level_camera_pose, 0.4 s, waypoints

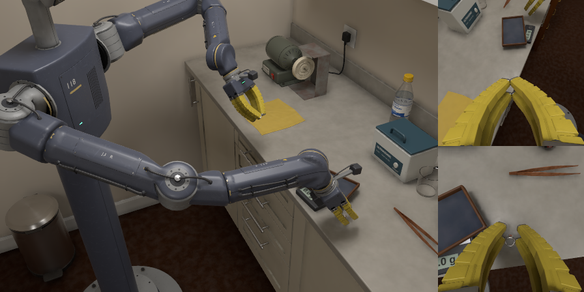R 320 936 888, 52 85 10, 19 0 -98, 20. L 91 819 1235, 50 76 -41, -64 0 -77, 0. Camera 1854, -3 60 80, 100 5 0
R580734472552585510519500402020 L523705559550576459436500423000

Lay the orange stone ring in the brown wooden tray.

R579727479552585510519500402017
